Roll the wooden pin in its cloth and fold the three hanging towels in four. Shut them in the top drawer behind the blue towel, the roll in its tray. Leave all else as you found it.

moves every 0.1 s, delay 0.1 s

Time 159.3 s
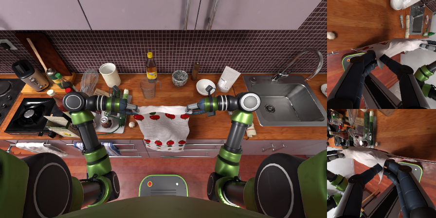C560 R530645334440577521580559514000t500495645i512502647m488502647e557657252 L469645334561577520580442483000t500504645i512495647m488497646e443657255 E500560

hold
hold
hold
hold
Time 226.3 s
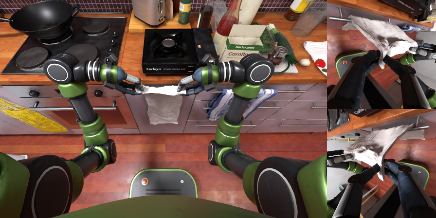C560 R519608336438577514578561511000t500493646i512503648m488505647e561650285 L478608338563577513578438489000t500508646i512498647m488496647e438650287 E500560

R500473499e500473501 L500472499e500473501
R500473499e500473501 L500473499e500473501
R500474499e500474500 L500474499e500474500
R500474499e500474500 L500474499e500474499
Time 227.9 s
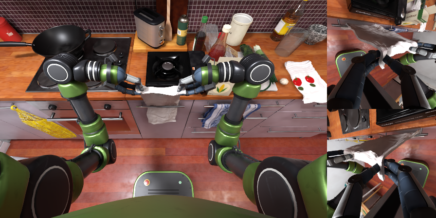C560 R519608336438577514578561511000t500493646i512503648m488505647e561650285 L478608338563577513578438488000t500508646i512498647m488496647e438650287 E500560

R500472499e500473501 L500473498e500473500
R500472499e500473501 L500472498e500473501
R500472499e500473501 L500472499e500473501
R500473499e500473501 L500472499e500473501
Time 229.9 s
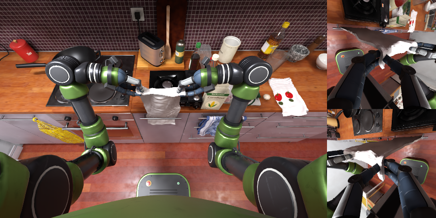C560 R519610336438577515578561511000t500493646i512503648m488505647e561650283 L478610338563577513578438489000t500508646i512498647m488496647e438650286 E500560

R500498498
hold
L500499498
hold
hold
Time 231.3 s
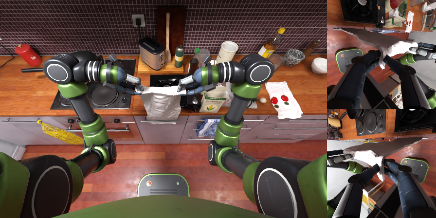C560 R519608336438577514578561511000t500493646i512503648m488505647e561649285 L478608337563577513578438488000t500508646i512498647m488496647e438649287 E500560

R500474499e500474500 L500474498e500474500
R500475499e500474499 L500475498e500474499
R500474498e500474500 L500474499e500474500
R500474498e500474500 L500474499e500474500
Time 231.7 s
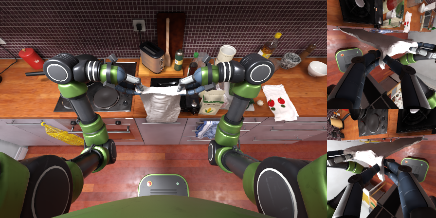C560 R519608336438577515578561511000t500493646i512503648m488505647e561648285 L478608337563577513578438489000t500508646i512498647m488496647e438648287 E500560

R500474499e500474500 L500475499e500474500
R500479499e500476496 L500479498e501476496
R500485499e499482495 L500485498e501482495
hold
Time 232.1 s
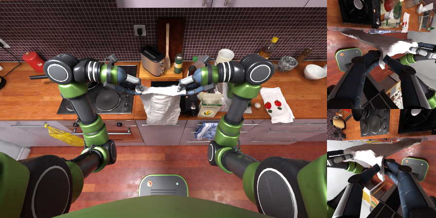C560 R519609336438577515578561511000t500493646i512503648m488505647e561650284 L478608337563577513578438488000t500508646i512498647m488496647e438649287 E500560

hold
hold
hold
hold
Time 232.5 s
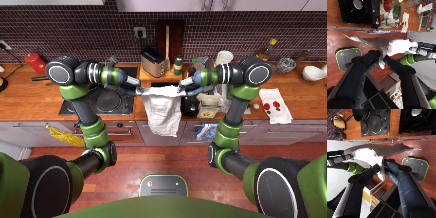C560 R519610336438577515578561511000t500493646i512503648m488505647e561650283 L478610337563577513578438489000t500508646i512498647m488496647e438650286 E500560

hold
hold
hold
hold
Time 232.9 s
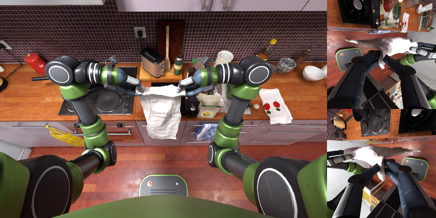C560 R519610336438577515578561511000t500493646i512503648m488505647e561650283 L478609337563577513578438489000t500508646i512498647m488496647e438650285 E500560

hold
hold
hold
hold
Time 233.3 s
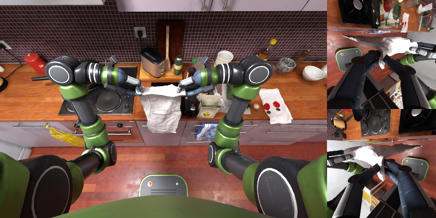C560 R519610336438577515578561511000t500493646i512503648m488505647e561650283 L478609337563577513578438489000t500508646i512498647m488496647e438650286 E500560

hold
hold
hold
hold
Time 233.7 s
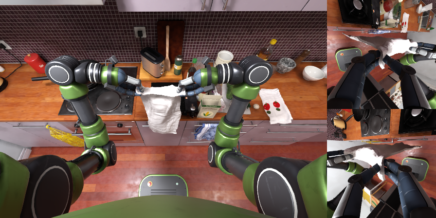C560 R519610336438577515578561511000t500493646i512503648m488505647e561650283 L478609337563577513578438489000t500508646i512498647m488496647e438650285 E500560

hold
hold
hold
hold
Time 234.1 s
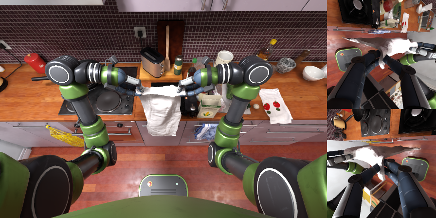C560 R519610336438577515578561511000t500493646i512503648m488505647e561650283 L478609337563577513578438489000t500508646i512498647m488496647e438650286 E500560

hold
hold
hold
hold
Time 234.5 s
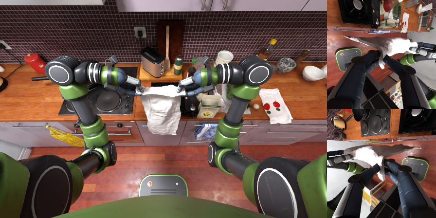C560 R519610336438577515578561511000t500493646i512503648m488505647e561650283 L478609337563577513578438489000t500508646i512498647m488496647e438650286 E500560

hold
hold
hold
hold
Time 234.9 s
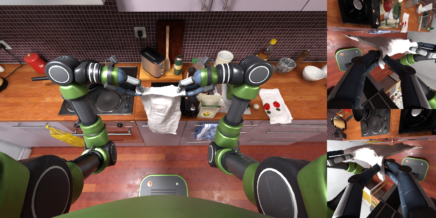C560 R519610336438577515578561511000t500493646i512503648m488505647e561650283 L478609337563577513578438489000t500508646i512498647m488496647e438650286 E500560

hold
hold
hold
hold
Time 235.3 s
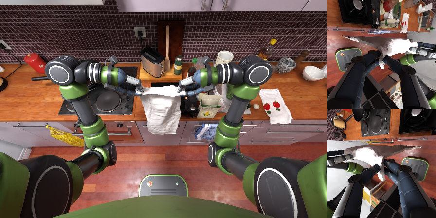C560 R519610336438577515578561511000t500493646i512503648m488505647e561650283 L478609337563577513578438489000t500508646i512498647m488496647e438650286 E500560

hold
hold
hold
hold
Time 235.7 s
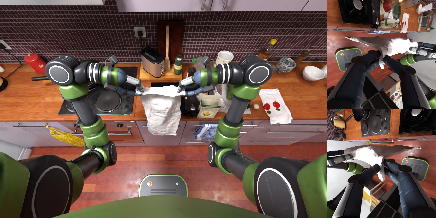C560 R519610336438577515578561511000t500493646i512503648m488505647e561650283 L478609337563577513578438489000t500508646i512498647m488496647e438650286 E500560

hold
hold
hold
hold
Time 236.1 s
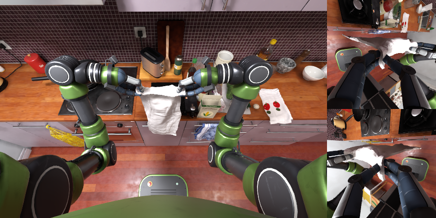C560 R519610336438577515578561511000t500493646i512503648m488505647e561650283 L478609337563577513578438489000t500508646i512498647m488496647e438650286 E500560

hold
hold
hold
hold
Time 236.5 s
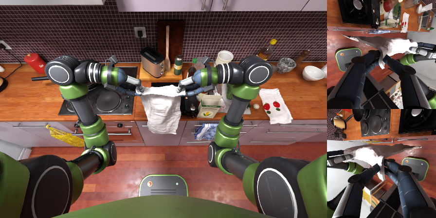C560 R519610336438577515578561511000t500493646i512503648m488505647e561650283 L478609337563577513578438489000t500508646i512498647m488496647e438650286 E500560

hold
hold
hold
hold
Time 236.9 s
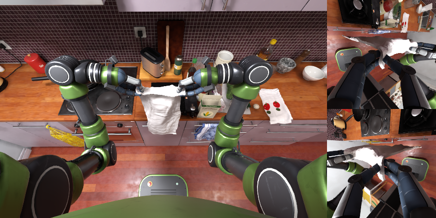C560 R519610336438577515578561511000t500493646i512503648m488505647e561650283 L478609337563577513578438489000t500508646i512498647m488496647e438650286 E500560

hold
hold
hold
B500499500
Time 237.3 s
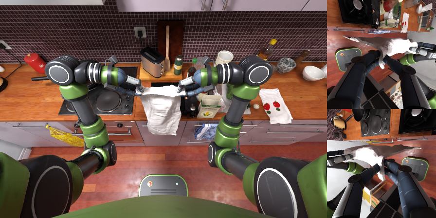C560 R519610336438577515578561511000t500493646i512503648m488505647e561650283 L478609337563577513578438489000t500508646i512498647m488496647e438650286 E500560

B500496500
B500492500
B500488500
B500484500
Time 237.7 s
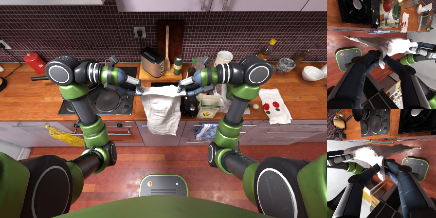C560 R519610336438577515578561511000t500493646i512503648m488505647e562650283 L478609337563577513578438489000t500508646i512498647m488496647e439650286 E500560

B500480500
B500476500
B500472501
B500468501
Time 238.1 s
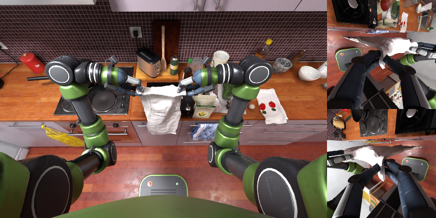C560 R519610336438577515578561511000t500493646i512503648m488505647e561650283 L478609337563577513578438489000t500508646i512498647m488496647e439650286 E500560

B500464500
B500461500
B500458501
B500454501
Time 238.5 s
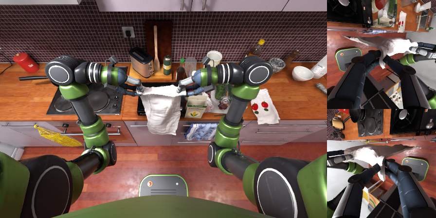C560 R519610336438577515578561511000t500493646i512503648m488505647e561650283 L478609337563577513578438489000t500508646i512498647m488496647e439650286 E500560

B500451500
B500448500
B500446501
B499443501
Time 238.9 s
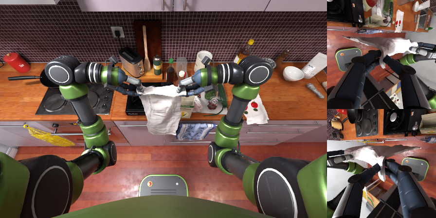C560 R519610336438577515578561511000t500493646i512503648m488505647e561650283 L478609337563577513578438489000t500508646i512498647m488496647e438650286 E500560

B499440501
B500438501
B500437501
R502500499 B500435500
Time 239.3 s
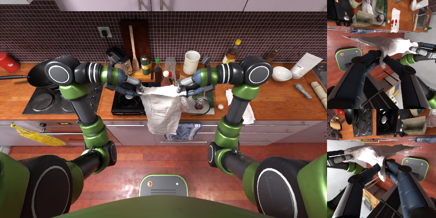C560 R519610336438577515578561511000t500493646i512503648m488505647e564650284 L478609337563577513578438488000t500508646i512498647m488496647e442650286 E500560

B500433500
B500432501
B500431501
B500430501
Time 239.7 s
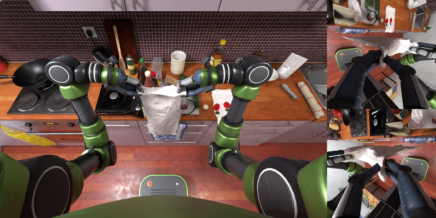C560 R519610336438577514578561511000t500493646i512503648m488505647e561650283 L478609337563577513578438489000t500508646i512498647m488496647e438650285 E500560

B500430501
B500430501
B500430501
B500430501
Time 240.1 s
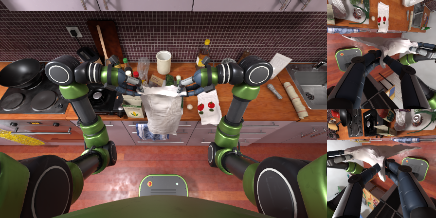C560 R519610336438577515578561511000t500493646i512503648m488505647e561650283 L478609337563577513578438489000t500508646i512498647m488496647e438650286 E500560

B500430501
B500431501
B499433501
B499434500
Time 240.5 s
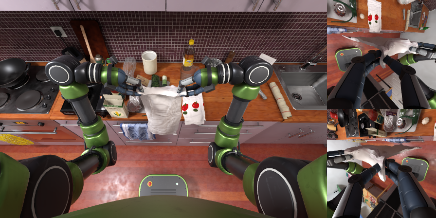C560 R519610336438577514578561511000t500493646i512503648m488505647e564650283 L478609337563577513578438489000t500508646i512498647m488496647e441650285 E500560

B500435500
B500437501
B500439501
B500441501
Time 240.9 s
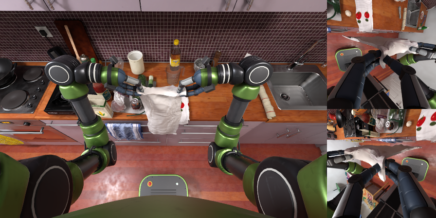C560 R519610336438577515578561511000t500493646i512503648m488505647e560650284 L478609337563577513578438488000t500508646i512498647m488496647e438650286 E500560

B500443501
B500446501
B500449500
B500452500
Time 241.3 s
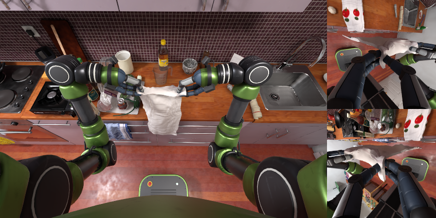C560 R519610336438577514578562511000t500493646i512503648m488505647e560650283 L478609337563577513578438489000t500508646i512498647m488496647e437650285 E500560

B500455500
B500458501
B500462501
B500465501
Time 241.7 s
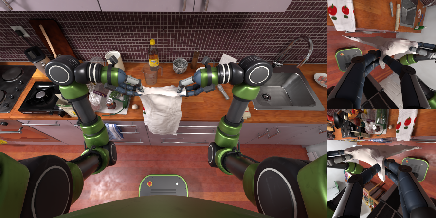C560 R519610336437577515578562511000t500493646i512503648m488505647e560650283 L477609337563577513578438489000t500508646i512498647m488496647e437650286 E500560

B500469500
B500473500
B500477500
B500481500
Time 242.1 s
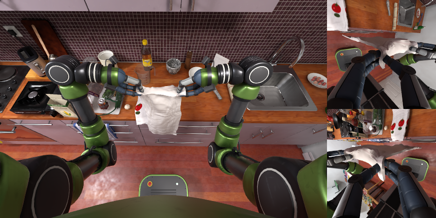C560 R519610336437577515578562511000t500493646i512503648m488505647e560650283 L477609337563577513578438489000t500508646i512498647m488496647e437650286 E500560

B500485500
B500489500
B500493500
hold
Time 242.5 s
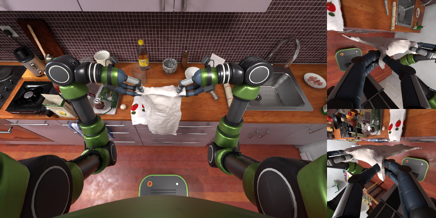C560 R519610336437577515578562511000t500493646i512503648m488505647e560650283 L477609337563577513578438489000t500508646i512498647m488496647e437650286 E500560

hold
hold
hold
hold
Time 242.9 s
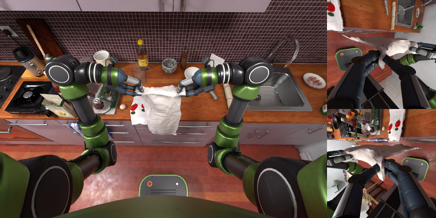C560 R519610336438577515578561511000t500493646i512503648m488505647e561650283 L478609337563577513578438489000t500508646i512498647m488496647e438650286 E500560

B504499500
B512497499
B524496497
B535494496
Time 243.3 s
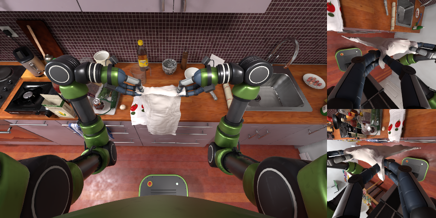C560 R519609337438577515578561511000t500493646i512503648m488505647e561650285 L478609338563577513578438488000t500508646i512498647m488496647e438650287 E500560

B543493496
B546492496
B545493496
B541493496
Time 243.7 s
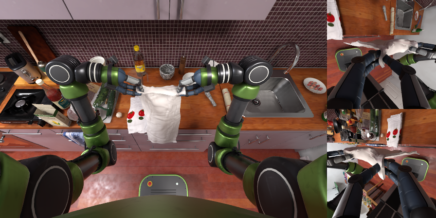C560 R519610337438577515578561511000t500493646i512503648m488505647e561650284 L478609338563577513578438489000t500508646i512498647m488496647e438650286 E500560

B533494496
B522496498
B510499499
hold
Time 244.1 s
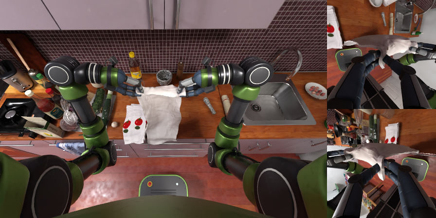C560 R519610334437577514578562511000t500493646i512503648m488505647e560650281 L477609336563577513578438489000t500508646i512498647m488496647e437650283 E500560

hold
hold
hold
hold
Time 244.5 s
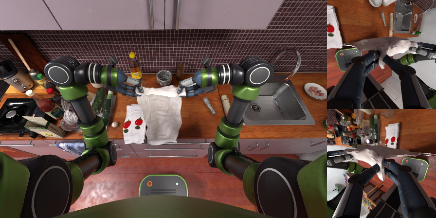C560 R519609336438577515578561511000t500493646i512503648m488505647e561650285 L478609337563577513578438488000t500508646i512498647m488496647e438650287 E500560

hold
hold
hold
hold
